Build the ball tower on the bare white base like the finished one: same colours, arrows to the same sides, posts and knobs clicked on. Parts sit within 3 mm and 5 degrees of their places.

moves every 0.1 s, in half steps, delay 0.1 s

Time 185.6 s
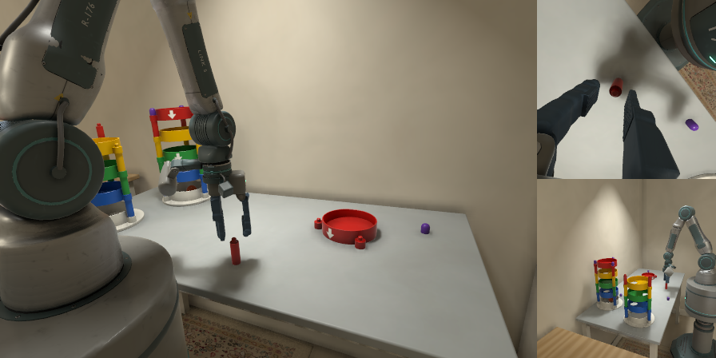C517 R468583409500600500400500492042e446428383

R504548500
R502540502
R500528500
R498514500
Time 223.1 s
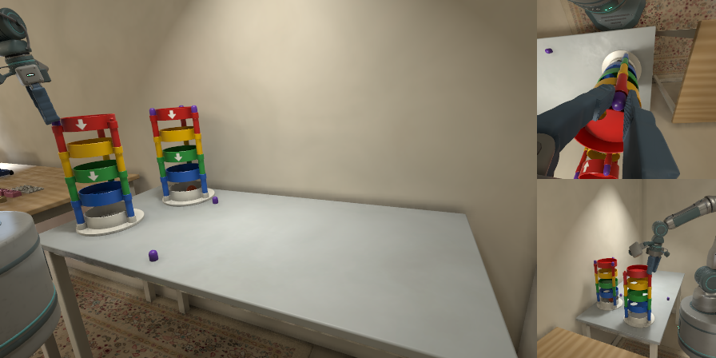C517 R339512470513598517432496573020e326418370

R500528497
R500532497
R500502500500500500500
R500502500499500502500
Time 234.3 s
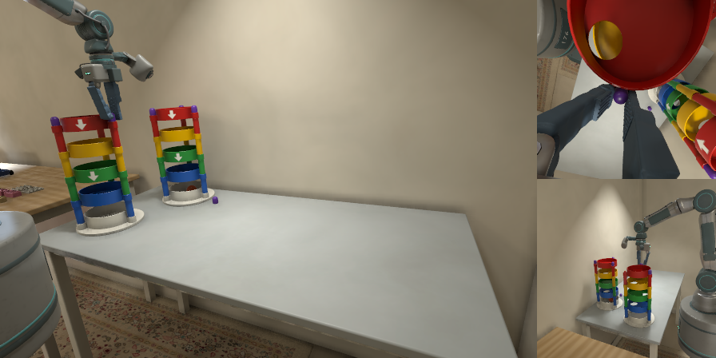C517 R381513480501600503530496595020e334418401

hold
hold
hold
hold
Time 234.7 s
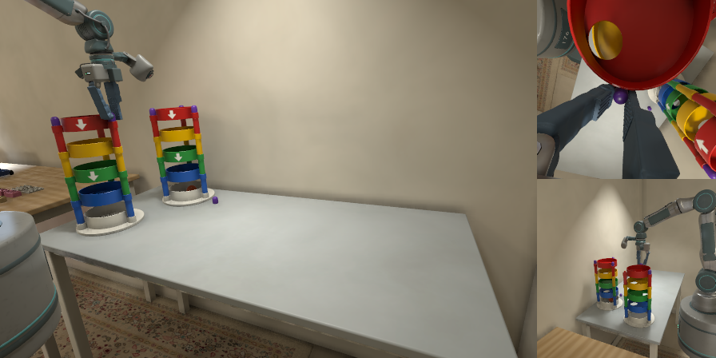C517 R381513480501600503530496595020e334418401

hold
R499502498
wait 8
R499502498500500500522
hold
hold
hold
hold
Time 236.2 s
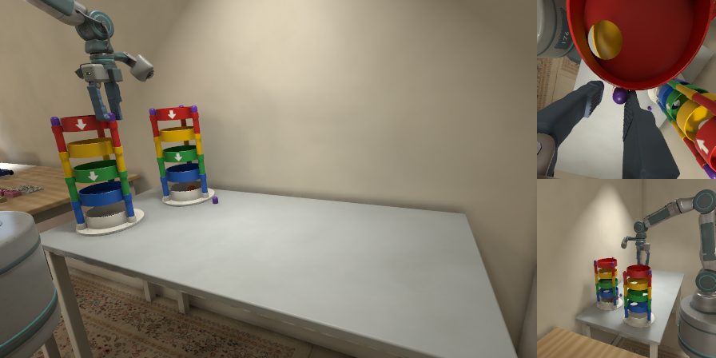C517 R381513480501600503531497595042e334418401

hold
R497488499498500501500
R497470499494500502500
R499450498494494502500
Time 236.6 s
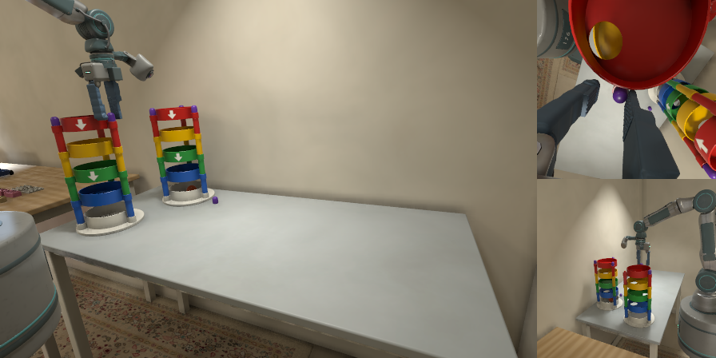C517 R381512480501600502531498595042e334418401

R505436496498486501500
R519440488499476498500
R542462478499466498500
R567498472499454496500
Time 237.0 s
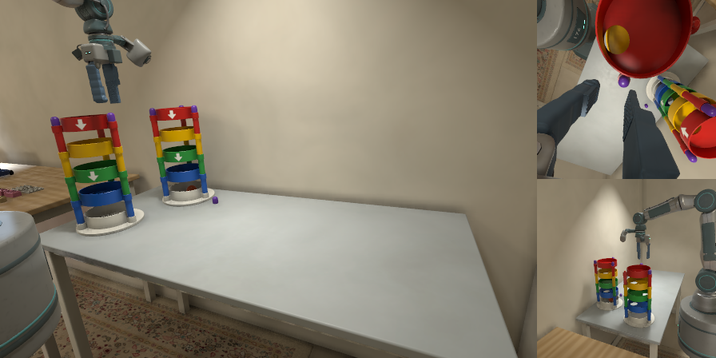C517 R384500479501600500518500598042e334417400

R588530470499442496500
R596556471500436494500
R595572480500432494500
R589582490501432492500
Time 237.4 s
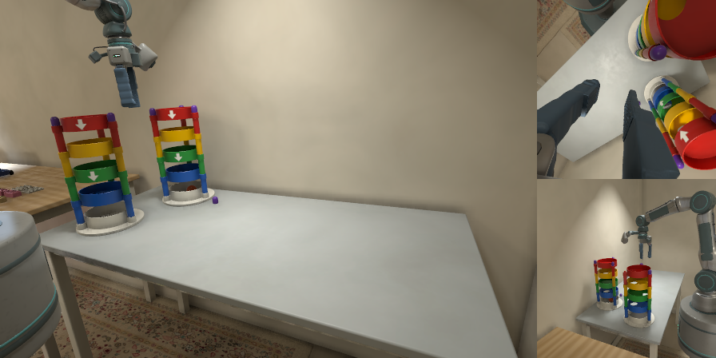C517 R402506474503600501477500597042e338418403

R582588503502432492500
R575594513503432493500
R569598525504432493500
R562598535505432494500
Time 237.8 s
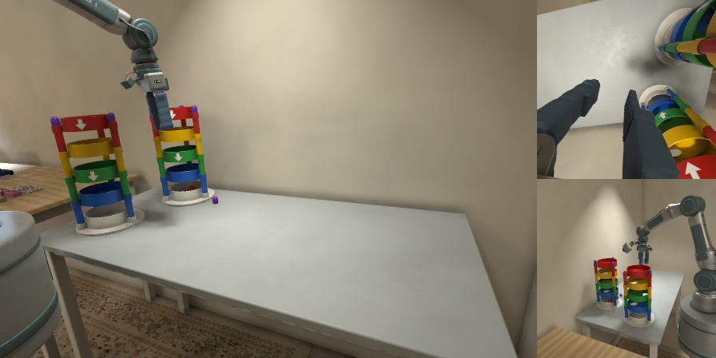C517 R419525475505600505433500575042e350422411

R554598545506432494500
R546600553505432496500
R541600560505432497500
R534600566507432497500
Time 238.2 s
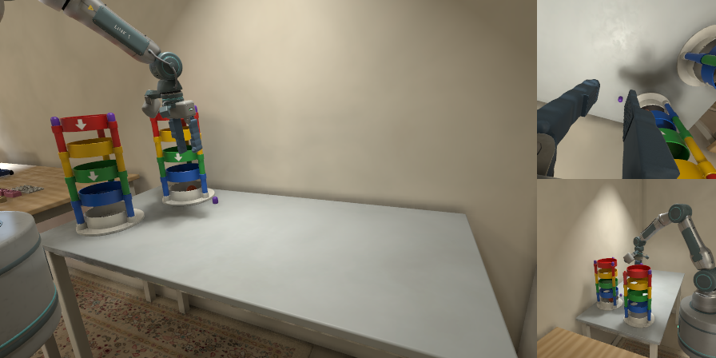C517 R430545484503599510406499534042e365430422

R528598569508432498500
R521596571508432499500
R518596573508432500500
R513594571506436500500
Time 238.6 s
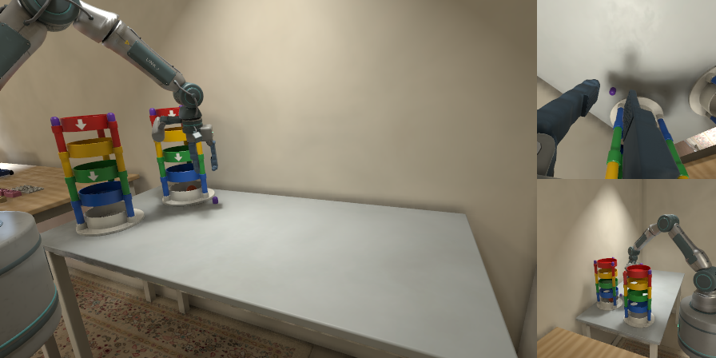C517 R436565498497599515401499486042e379444435

R508588563506440501500
R504574549506450500500
R500556530504464500500
R497534514503480499500
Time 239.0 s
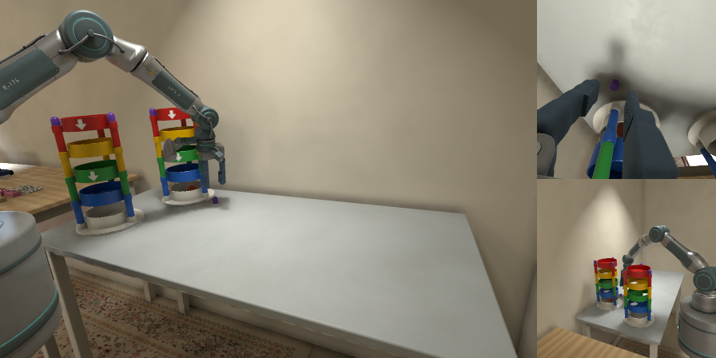C517 R439582510490598516414499448042e388461446

R497514505503492499500
hold
hold
hold
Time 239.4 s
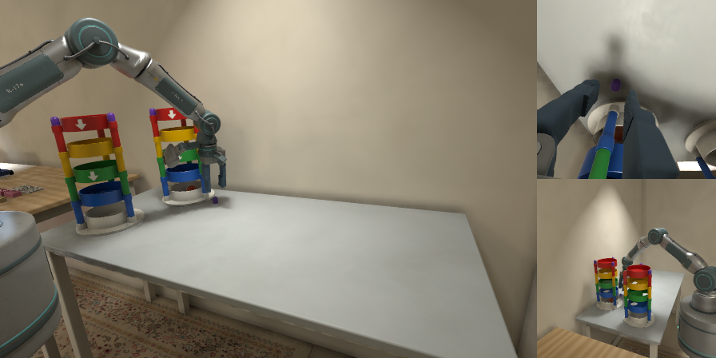C517 R438584511489598516418500443042e390465448

R497518505
R496538509
R499552512
R505552511
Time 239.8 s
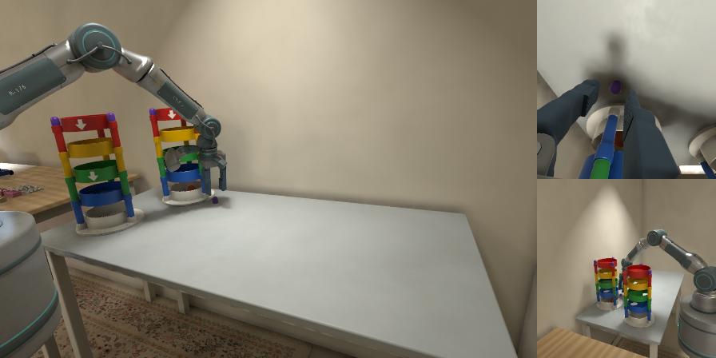C517 R438589512489598516418500443042e391467449

R505544506
R503534502
R502518501
hold
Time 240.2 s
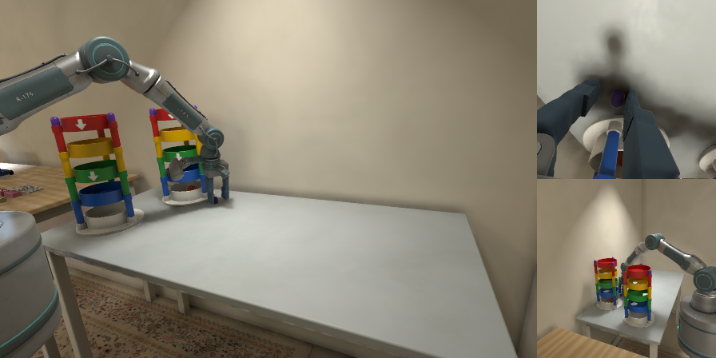C517 R440598514489598516418500443042e393474452

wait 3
R498500499500500500460
R498500499500500500460
R498500499500500500460
hold
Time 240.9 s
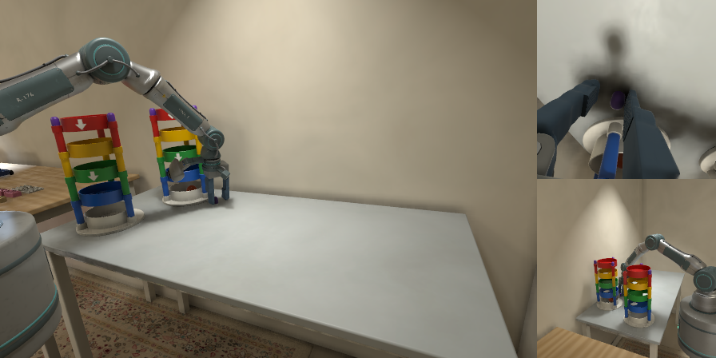C517 R440598514489598516418500443042e394475452

R498500499500500500474
hold
R498498499500502500500
R495482497500506500500
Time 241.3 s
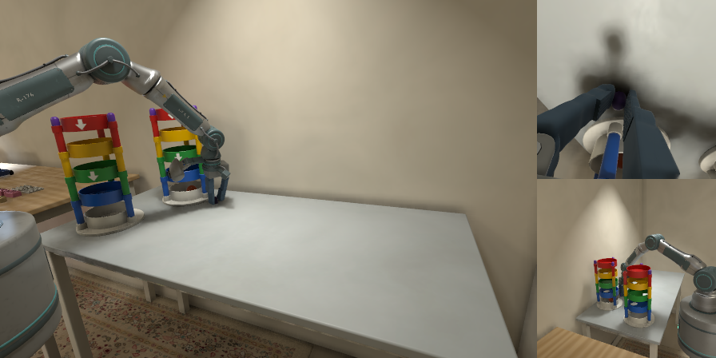C517 R440598514488598516418500443020e394475452

R492462490501514498500
R484434470501534498500
R474416451500552500500
R464402436499564502500
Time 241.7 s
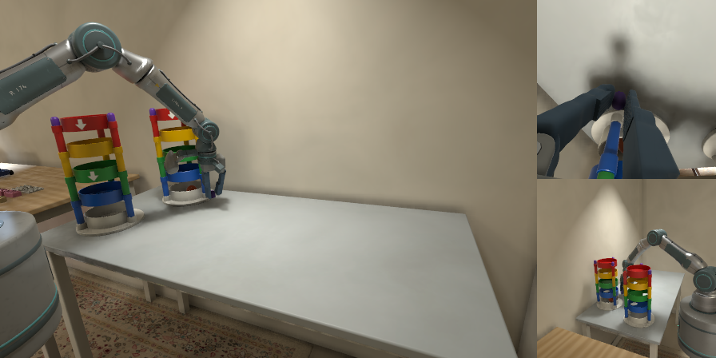C517 R438588510492598518409501459020e391467449

R458402432497566501500
R456402431498568501500
R454402432498568502500
R450402434500568500500
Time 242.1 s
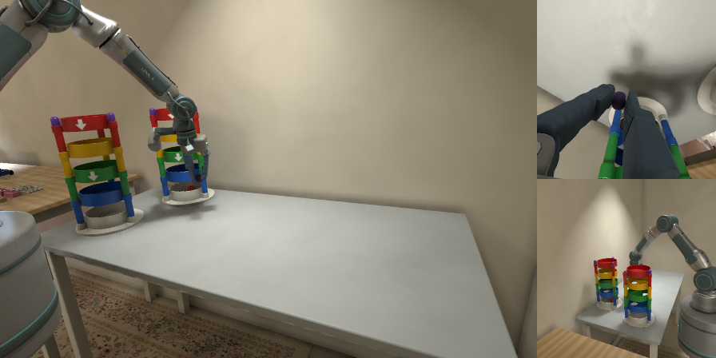C517 R430568496501598520400500506020e378444436

R448400438500568500500
R444398442498568500500
R445398446498568501500
R442398452498568501500
